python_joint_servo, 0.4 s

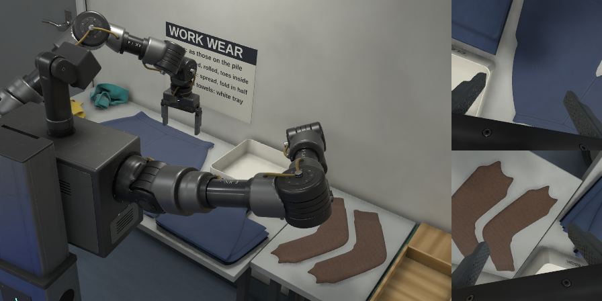R joints 21 110 -16 122 -73 14 92, 350 -557 929, 22 3 -97, -47 88 -8, 110. L joints 131 -16 -128 76 -48 50 -172, 524 -64 975, 0 0 -100, 0 100 0, 110. Torso joints 604. Base. Camera -784 -818 1847, 77 35 -54, 44 -90 5
right.servo_j([0.368, 1.916, -0.278, 2.128, -1.268, 0.249, 1.600])
right.gripper.move(0.110)
left.servo_j([2.294, -0.277, -2.234, 1.334, -0.830, 0.864, -3.006])
left.gripper.move(0.110)
torso.move(0.604)
base.move(0.000, 0.000, 0.000)

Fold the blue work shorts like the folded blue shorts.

right.servo_j([0.689, 1.805, -0.524, 2.164, -1.305, 0.169, 1.269])
